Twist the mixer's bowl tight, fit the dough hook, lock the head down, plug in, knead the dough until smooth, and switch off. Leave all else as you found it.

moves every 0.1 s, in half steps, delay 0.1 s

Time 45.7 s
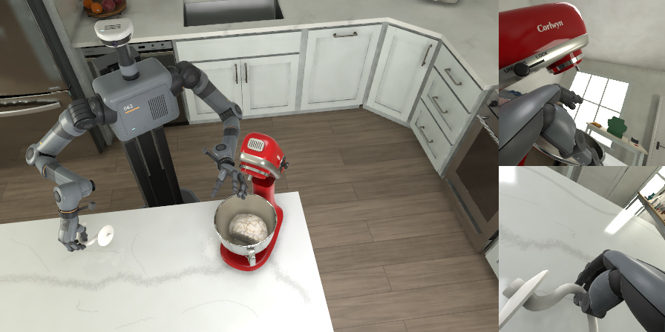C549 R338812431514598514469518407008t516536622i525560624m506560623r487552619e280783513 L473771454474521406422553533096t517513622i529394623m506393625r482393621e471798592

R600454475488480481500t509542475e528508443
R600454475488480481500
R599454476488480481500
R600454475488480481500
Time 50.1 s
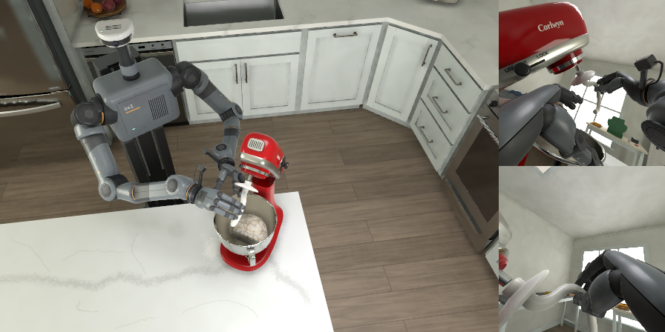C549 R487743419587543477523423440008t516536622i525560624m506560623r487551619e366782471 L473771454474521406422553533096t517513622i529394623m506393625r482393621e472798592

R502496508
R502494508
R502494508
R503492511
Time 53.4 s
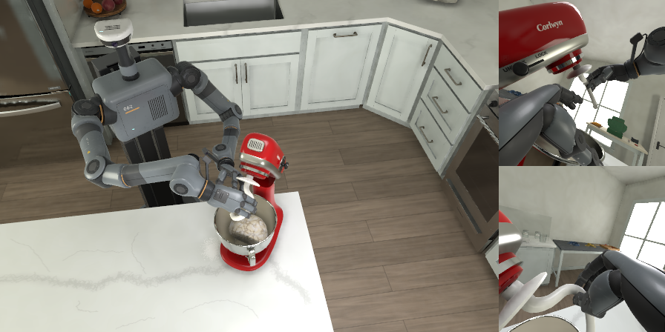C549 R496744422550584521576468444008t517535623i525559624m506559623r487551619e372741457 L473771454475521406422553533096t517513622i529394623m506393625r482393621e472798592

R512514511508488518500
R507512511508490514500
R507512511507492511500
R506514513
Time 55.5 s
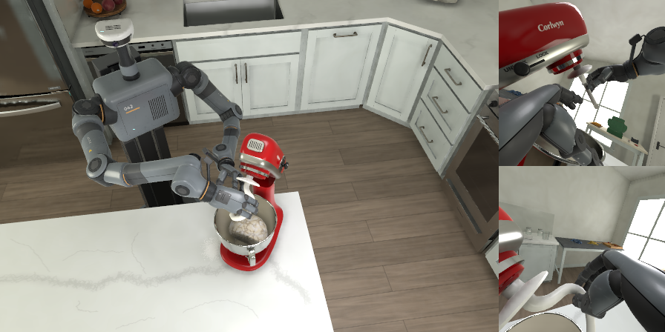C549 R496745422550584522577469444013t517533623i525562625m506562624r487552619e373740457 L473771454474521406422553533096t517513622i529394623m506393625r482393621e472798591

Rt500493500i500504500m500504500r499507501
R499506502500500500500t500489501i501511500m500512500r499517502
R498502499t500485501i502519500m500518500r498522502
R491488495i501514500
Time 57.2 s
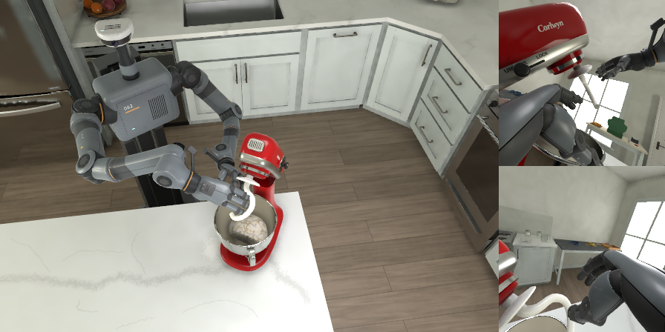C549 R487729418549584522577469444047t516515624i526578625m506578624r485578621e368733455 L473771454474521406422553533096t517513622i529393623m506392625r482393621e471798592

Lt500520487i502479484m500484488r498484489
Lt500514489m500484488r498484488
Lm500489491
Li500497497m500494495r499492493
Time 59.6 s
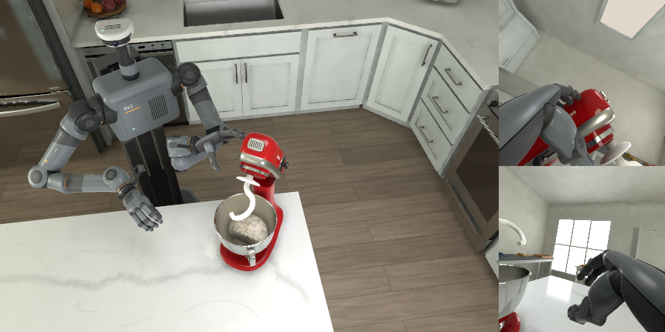C549 R413777431568564465515441421047t516515624i526578625m506578624r485578621e292784489 L480733469573513433438553443096t517522617i530385618m506381618r480378613e459794551

R417556512493522492500e475532624 L498458511498470496500r501506503
R435546509494518494500 L502468508498474499500e484478463
R466528503 L505484503e482490478
R491512499 L506496501500496500500m500501500
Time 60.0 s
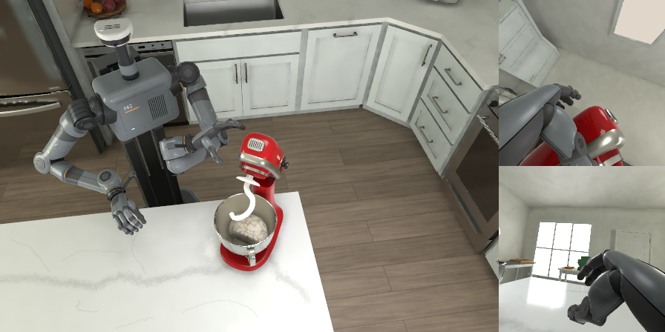C549 R395788434565558451498437422047t516515624i526578625m506578624r485578621e286790515 L480724471586511451453553429096t517522617i530385618m506383619r481383616e457787541

L503500502
R503500499
hold
hold
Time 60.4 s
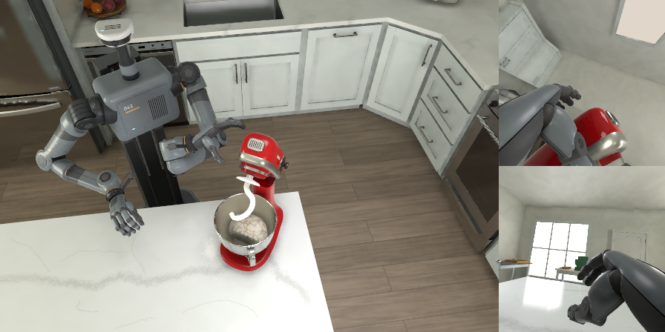C549 R394790434564558450497437423047t516515624i526578625m506578624r485578621e286791517 L481724471587511452455553428096t517522617i530385618m506384619r481384616e456787540

L522498494
L542498487
L550500485499498502500
R502500501 L547500486
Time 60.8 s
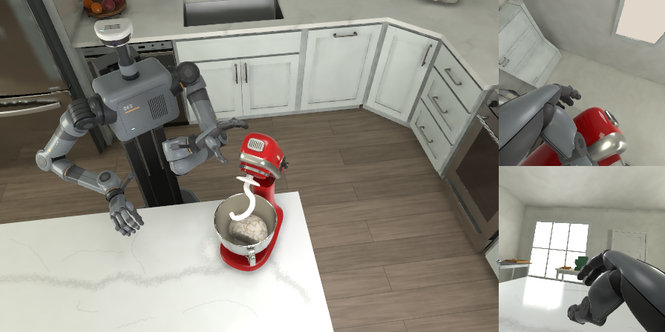C549 R393790434564558450497437422047t516515624i526578625m506578624r485578621e286791517 L485723470587510452455553429096t517522617i530385618m506384619r481384616e457787540

L544498488
L537498489
L520498493
L505500499
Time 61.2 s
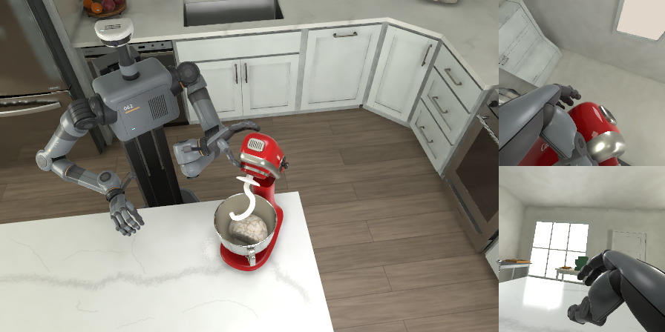C549 R394790434564558450497437422047t516515624i526578625m506578624r485578621e286791517 L495723467588511453455553428096t517522617i530385618m506384619r481384616e460785540

hold
hold
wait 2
L500502496502500497500
L498506487505500496500
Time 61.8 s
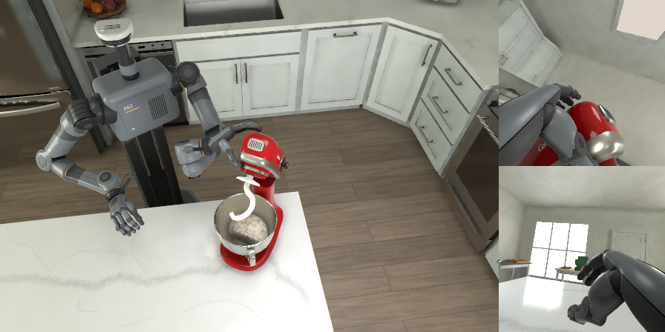C549 R394790434564558450497437422047t516515624i526578625m506578624r485578621e286791517 L495723467588511453455553428096t517522617i530385618m506384619r481384616e460785540

L496508484509500496500
L493508480512500495500
L492510477513500494500
L490510473514500492500
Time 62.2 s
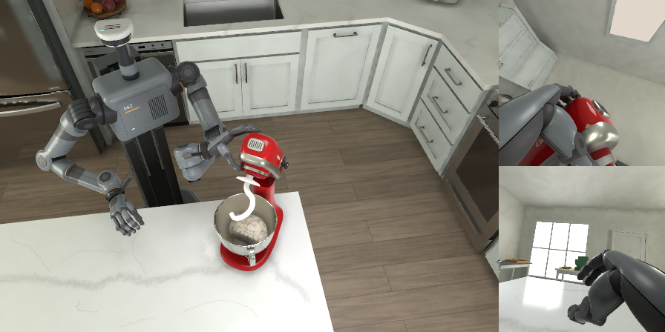C549 R394790434564558450497437422047t516515624i526578625m506578624r485578621e286791517 L494725463588511454457559432096t517522617i530385618m506383619r481384616e460784540

L487514467518502492500
L485518459520502493500i500502501m500505502r500502501
L482526451523502492500i500504502
R498504492 L480530447524502491500i499505503m500508503r500503501
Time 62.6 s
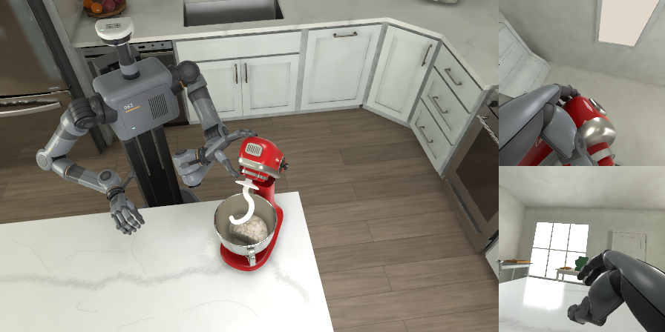C549 R394789435564558450497437423047t516515624i526578625m506578624r485578621e286791517 L492727458589511456461569439096t517522617i530382617m506380618r481382615e460783539

L482534451526502492500r500503501
L484530460525500489500i500501500m500502500r500501500
R503496506 L490520473523500488500i500499499m500498499r500499500
R506494513 L492520482522500490500t500498501
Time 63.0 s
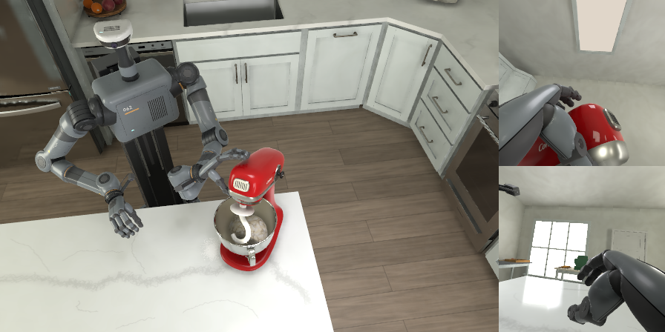C549 R393790432564558450496437422047t516515624i526578625m506578624r485578621e285791517 L486736445589513457466583455096t516524616i530387619m506387620r481385616e458783536

L494522483522498490500t500497501
L492526477523500488500
L493530475523500488500t497495501
L494530478523500488500t497495501
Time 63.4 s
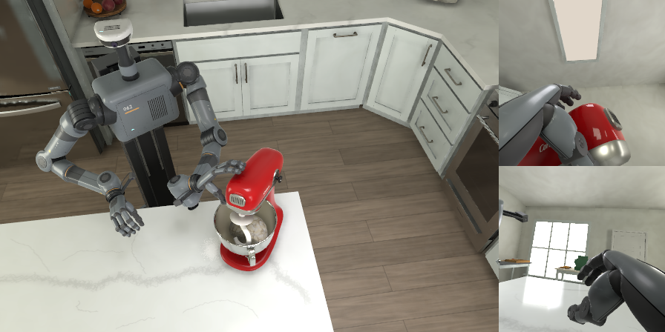C549 R393790433564558450497437422047t516515624i526578625m506578624r485578621e286791517 L484744439590514460473592472096t518524616i530385618m506385619r481384616e457782536

L496526484522500490500t497494501
R500496507 L498522487519500490500
L497518489517500491500t497495501
R499496506 L498514492515500490500
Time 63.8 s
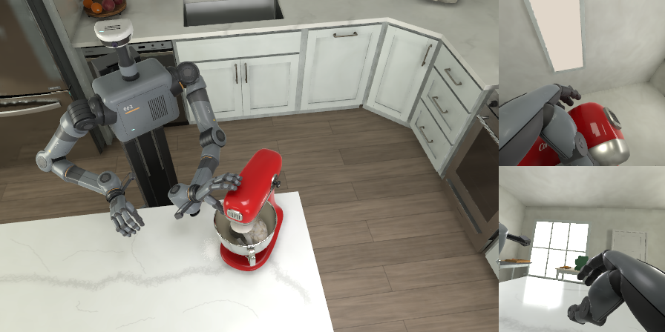C549 R394790433564558450497437422047t516515624i526578625m506578624r485578621e286791517 L481754434591515462480597489096t518522616i530385618m506385619r481384616e455783536

L499510495512500491500t496495501
L500510496511500493500
L502508497510500494500
L504508498507500495500t496496501
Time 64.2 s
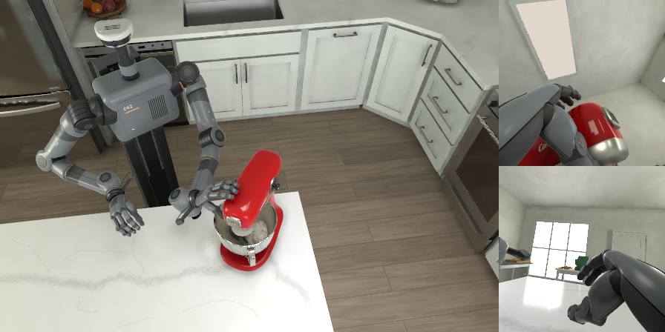C549 R394790433564558450497437422047t516515624i526578625m506578624r485578621e286791517 L480759432592514464485599499096t518521617i530385618m506385619r481384616e455783536

L505512499507500495500
R502500501 L505516496507500495500
L506516497507500495500t496499500
L507512500507500495500t496500500
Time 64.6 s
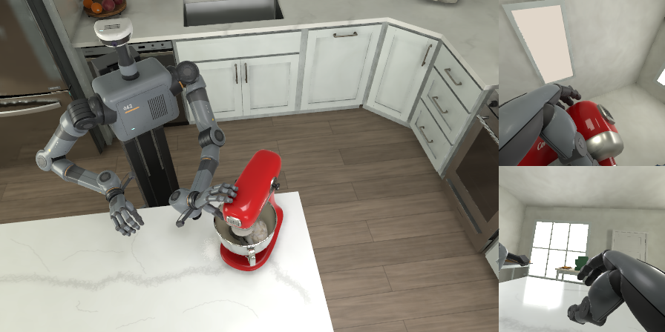C549 R393790434564558450497437422047t516515624i526578625m506578624r485578621e286791517 L480761431592514464487599504096t517518618i530385618m506385619r481384616e455783535

L504510500506500497500t497502500
L504510500505498496500
Lt497502499
L506502501501500498500
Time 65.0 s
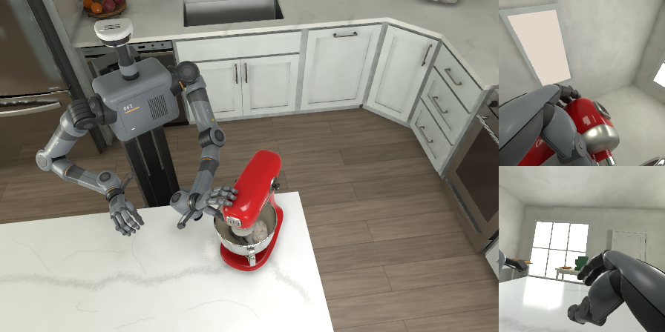C549 R393790434564558450497437422047t516515624i526578625m506578624r485578621e286791517 L480763430593513465489599508096t515521617i530385618m506384619r481384616e455784536

Lt499500500
hold
R502500501t500497500i500503500m500503501r500503500 L498500503t500500501m500501501
R502506501500502500500t500495500i500505500m500505501r500505500 L481498510t501499501i500499500r500502501
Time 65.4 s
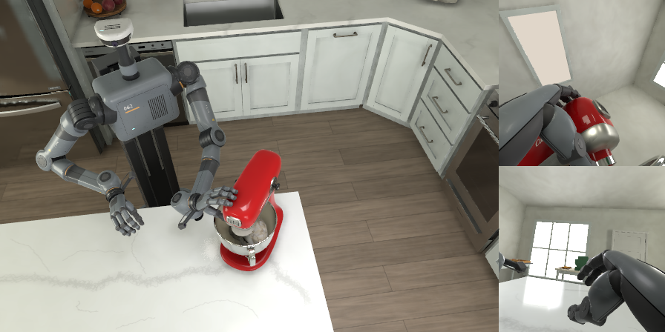C549 R393790434564558450497437422047t516515624i526578625m506578624r485578621e286791517 L480763430593513465490599508096t515522617i530385618m506383619r481384616e455784536

R503512502501506498500m500504500 L459498520501500503500t502494502i500502501m500502500r501505503
R502514504501508498500 L439504534501504505500t502488504i500506502m500503500r500500499e497524521
R501514505500508500500 L435508548499510509500t501483505i500509503m500505501r500498499
R502514504500506500500 L462516559500516516500t501505498i500498499m500499500r500497498
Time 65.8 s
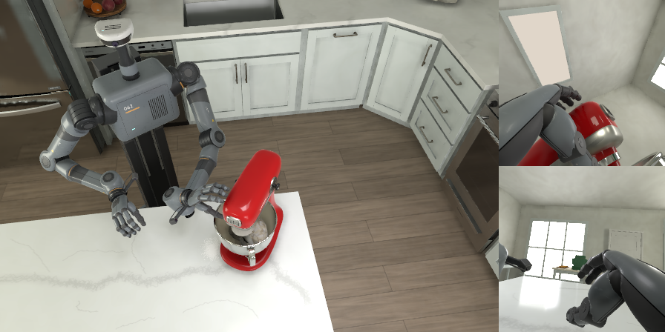C549 R394792434562558448493437422056t516511624i527583625m506583624r484583621e288793519 L470764435592515463487599509096t516515620i530389619m506386619r481386617e454787538

R502516504500506500500 L492524562500522521500
R502516504500508500500 L508530562500526523500
R504516505500508500500 L511530564499526525500
R505518503500508500500 L510528563499524525500
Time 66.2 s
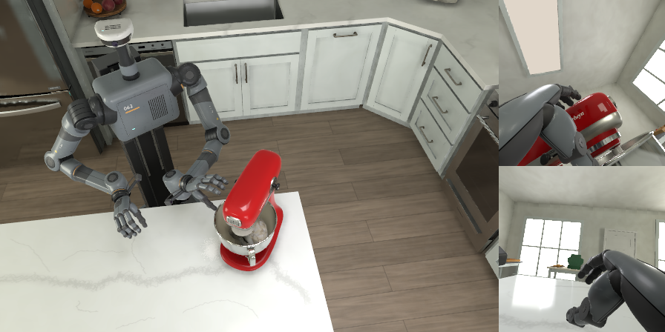C549 R394796435560558444489437423056t516511624i527583625m506583624r484583621e291796522 L467770448580530448473595513096t517521617i530386618m506385619r481384616e458796553

R501520503501508498500 L509528561498524524500
R501518503501508498500 L510528559498526524500
R502520504500508500500 L511528562500526523500
R504518505500508500500 L512528563500526523500e528498599
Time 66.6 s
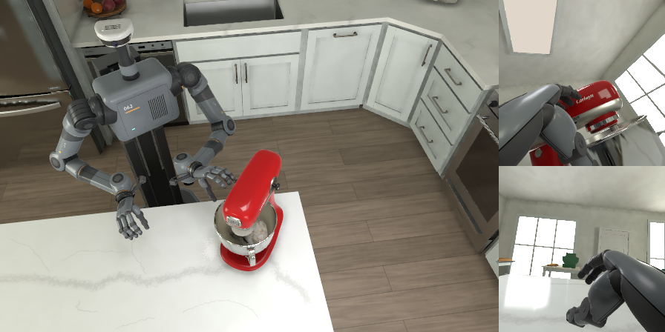C549 R395800435557558441484438424056t516511624i527583625m506583624r484583621e294799524 L468777461562543434458589519096t517522617i530385618m506385619r481384616e463802573

R502518504500508500500 L512530560499526525500e528488599
R503516502500508500500 L510530559499524525500e524480602
R503514502501508498500 L510530559500524523500e522472603
R501512503 L512534560500526523500e522462605
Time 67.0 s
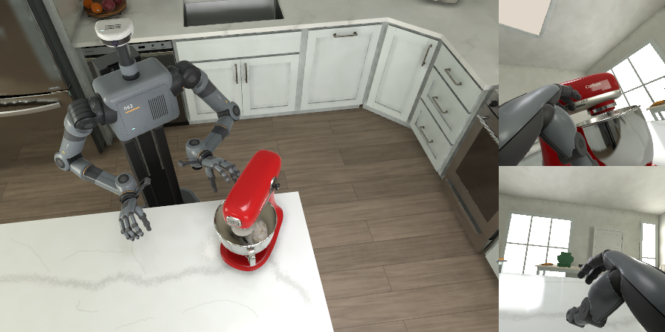C549 R395803436553557438479437425056t516511624i527583625m506583624r484583621e297801526 L469783474540552424447580528096t517522617i530385618m506381618r481384616e469800595

R503512502500504500500 L514536559499526525500e519454603
R502510501500504500500 L512530555499524525500e514446596
R502510501500506500500 L509526552499522522500
R499510502 L507522541500518516500
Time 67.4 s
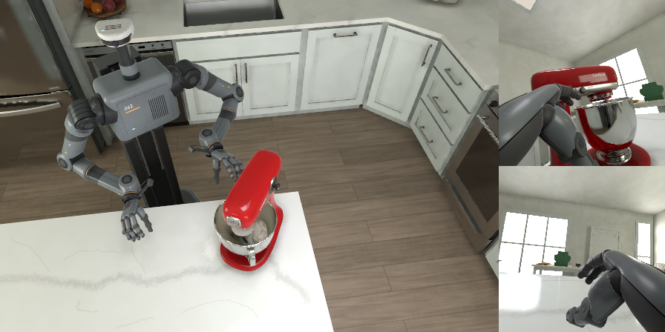C549 R396806436551557436476438425056t516511624i527583625m506583624r484583621e299802527 L471790486515557419440570538096t517522617i530385618m506384619r481384616e473790617

R501508503500504500500 L505518528500514512500
R500506500 L503508515500508507500
hold
hold
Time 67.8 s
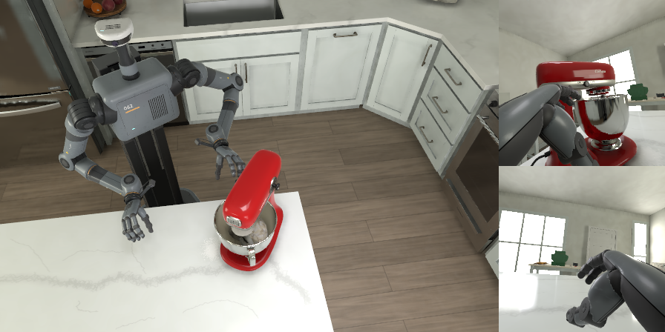C549 R396807437550557435474438426056t516511624i527583625m506583624r484583621e301803528 L472793492503557418438565544096t517522617i530385618m506384619r481384616e473783628

R500500500
hold
B495500506
B485500516
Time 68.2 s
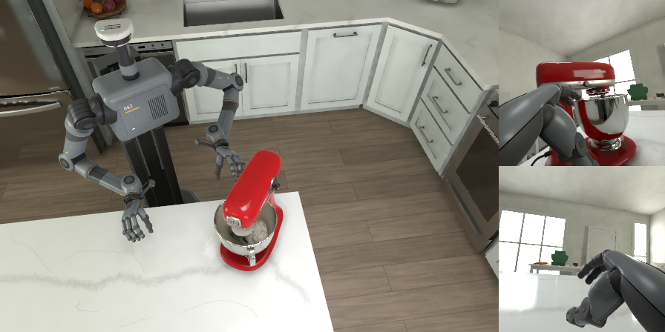C549 R396807436550557435475438426056t516511624i527583625m506583624r484583621e301803528 L471793491503558418438565544096t517522617i530385618m506384619r481384616e473782628

B473499529
R498494508500500500500 L497496510 B463499541
R497494510 B455498550
B447497558
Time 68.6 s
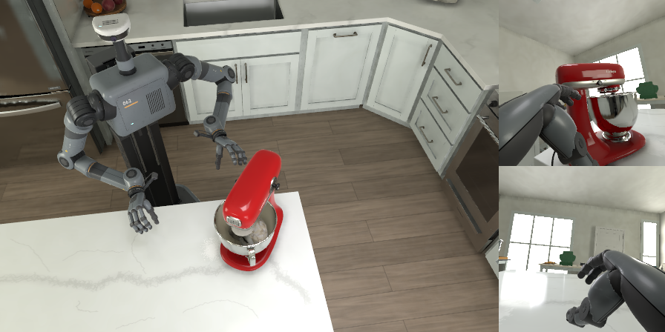C549 R401808449555558440482438424056t516511624i527583625m506583624r484583621e298803531 L471793511511558419434565538096t517522617i530385618m506384619r481384616e462782643

B441496565
R500500500 B436496568
L496498502 B433496570
L496498502 B432495571
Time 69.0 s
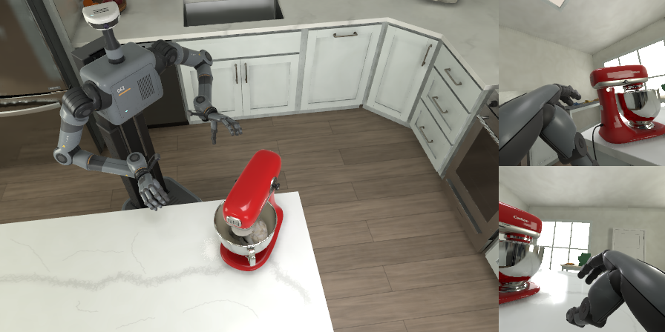C549 R408808477566558452497438422056t516511624i527583625m506583624r484583621e291803537 L465793551526558423428565524096t517522617i530385618m506384619r481384616e431782678

L497498501500498500500 B434495572
B436496568
B440496561
B446497556
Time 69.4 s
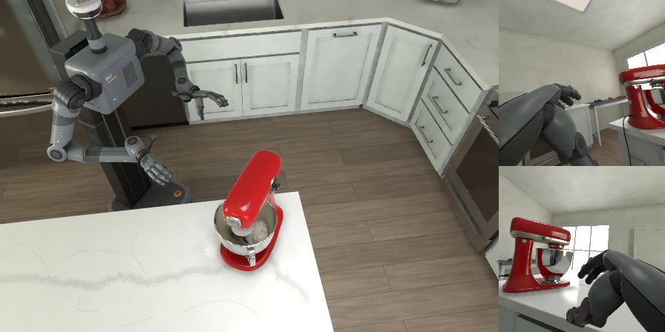C549 R408807508575558467514438423056t516511624i527583625m506583624r484583621e282803542 L448793593542557430424565508096t517522617i530385618m506384619r481384616e388782710

B454497548
R501502498 L502502497 B463498538
R502502497 B473499528
B484499516
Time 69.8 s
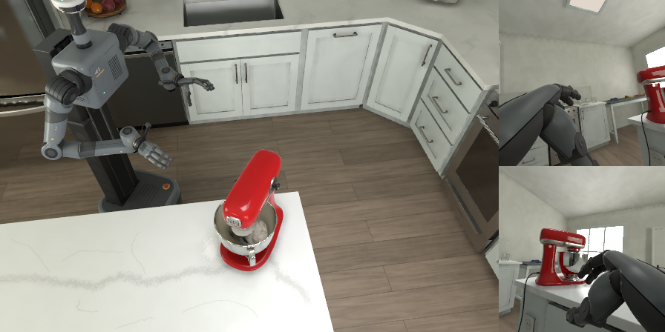C549 R404807529579558478524438425056t516511624i527583625m506583624r484583621e274803544 L432793618552557437424565497096t517522617i530385618m506384619r481384616e353783726

R504504493e499498490 L506502494
B502499503
B507499505
B512499509
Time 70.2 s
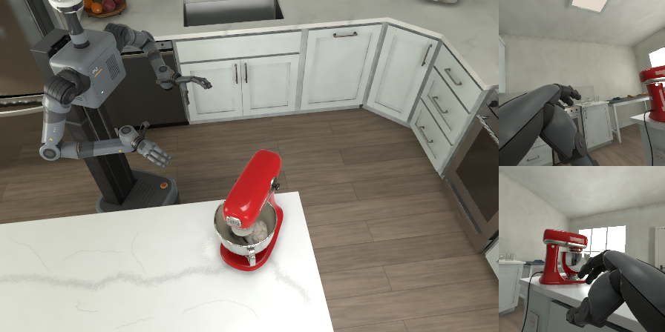C549 R404808530579558479525438426056t516511624i527583625m506583624r484583621e272803544 L430793619553558438424565496096t517522617i530385618m506384619r481384616e347783728

B516499513
B521500516
B525500519
B530500521
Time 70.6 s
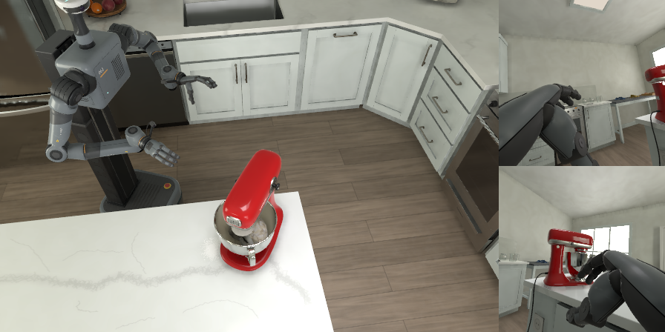C549 R413807530579558481527438426056t516511624i527583625m506583624r484583621e280803541 L437793621555557439424565494096t517522617i530385618m506384619r481384616e352783727

B534500523
R502500501 B538501526
B542501528
B546501530
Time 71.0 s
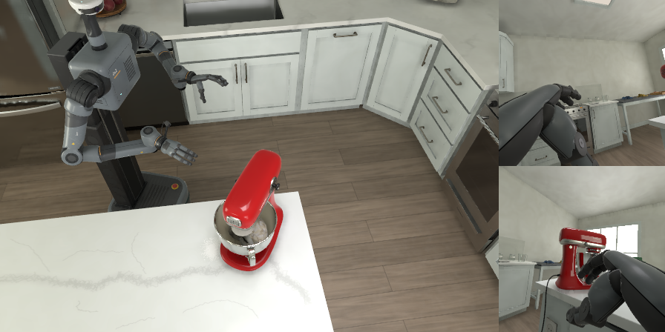C549 R433807533580558486532438428056t516511624i527583625m506583624r484583621e298803536 L452793624558558442425565490096t517522617i530385618m506384619r481384616e360783726

B550502531
B553502534
L502502501 B556503534
B559503534
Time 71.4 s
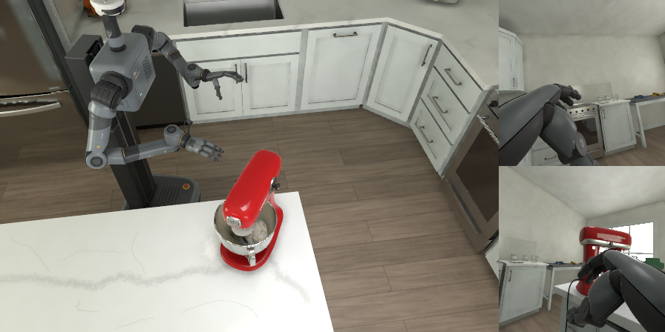C549 R461807539581558492538438431056t516511624i527583625m506583624r484583621e326803531 L472793631563558447426565483096t517522617i530385618m506384619r481384616e371783725

R502500501 B563503535
B565503534
B567503536
L502500501 B569503537
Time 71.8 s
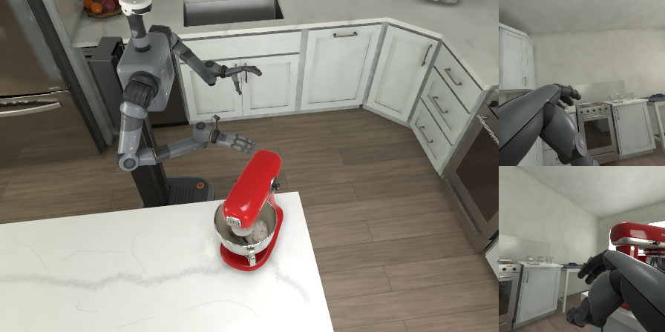C549 R496807549582558501545438435056t516511624i527583625m506583624r484583621e361803527 L497793643568558454428565476096t517522617i530385618m506384619r481384616e386783725

B572503537
B573503537
B574503538
B575504539
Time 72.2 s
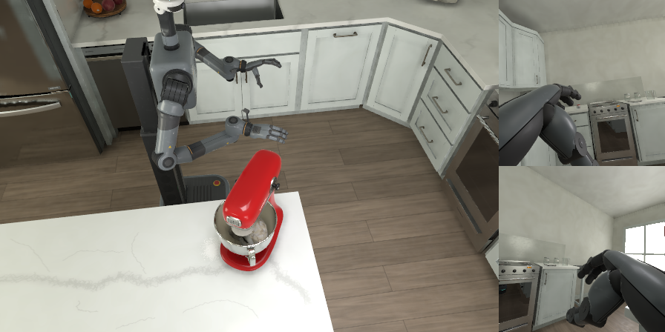C549 R533807565581558510552438441056t516511624i527583625m506583624r484583621e402803527 L523793658573558462431565467096t517522617i530385618m506384619r481384616e403783727

R499500502 B575504540
B576504539
B576503537
B576503537
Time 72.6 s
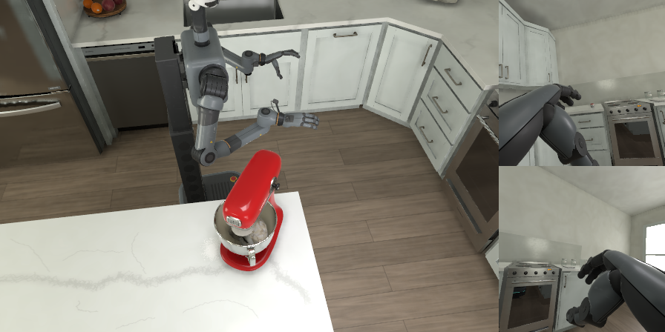C549 R570807587579558520559438448056t516511624i527583625m506583624r484583621e444803533 L549793678577558472436565459096t517522617i530385618m506384619r481384616e421783731

B576503539
B575503540
B574503539
B573503538
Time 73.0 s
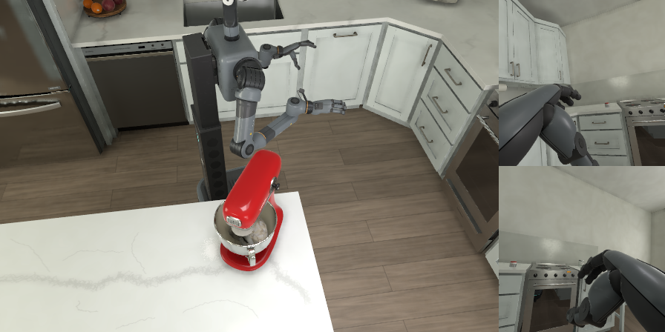C549 R605808612576558530565438455056t516511624i527583625m506583624r484583621e486803543 L573793699579558481441565452096t517522617i530385618m506384619r481384616e439783737

B571503537
B569503536
B567503534
B565503533
